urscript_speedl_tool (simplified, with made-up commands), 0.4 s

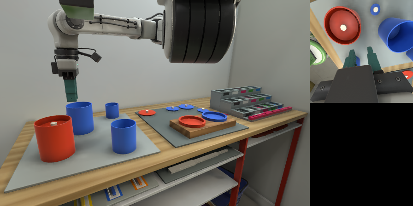R -278 127 530, -1 100 0, -36 0 93, 30. Base. Camera 316, 0 26 96, 100 -2 0

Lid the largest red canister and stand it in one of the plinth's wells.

speedl(in_tool([-0.187, 0.134, 0.047, 0.00, 0.00, 0.00]), a=5)
rq_move(167)
set_base([0.000, 0.000, 0.000])
